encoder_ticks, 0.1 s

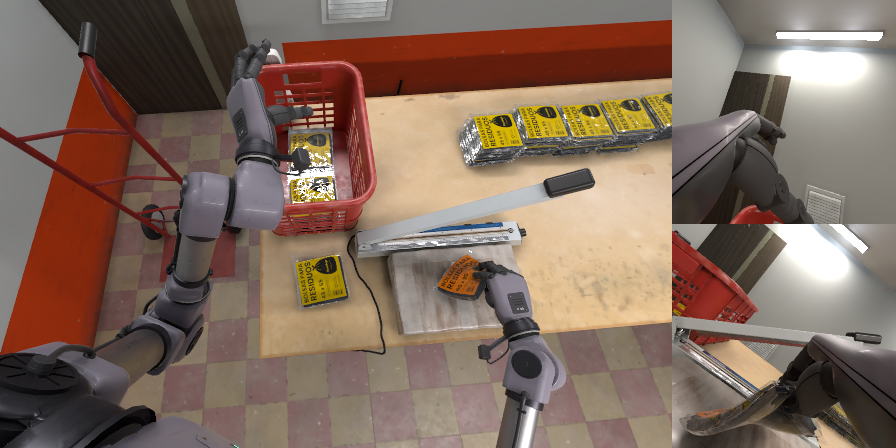R joints -10 16 109 64 -36 -50, 492 -215 961, 51 32 -80, 67 43 60, 0, tips 4 42 122, 20 42 122, 5 56 128, -11 47 122, -28 48 109. L joints 5 14 140 150 60 -104, 540 274 1291, 94 -2 -34, -23 -77 -60, 96, tips 15 12 123, 26 -105 124, 5 -106 125, -16 -106 122, -40 -102 103. Torso joints 593. Base. Camera 210 24 1680, 33 16 -93, 43 -90 0
1933,2226,3290,2776,1633,1474,0,4,42,122,20,42,122,5,56,128,-11,47,122,-28,48,109,2107,2209,3640,3753,2733,867,96,15,12,123,26,-105,124,5,-106,125,-16,-106,122,-40,-102,103,593,0,0,2048

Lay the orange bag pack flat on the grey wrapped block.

1911,2257,3234,2956,1689,1310,0,18,71,109,19,32,118,5,41,121,-10,43,119,-29,49,109,2108,2209,3639,3753,2733,867,96,15,12,123,26,-105,124,5,-106,125,-16,-106,122,-40,-102,103,593,0,0,2048
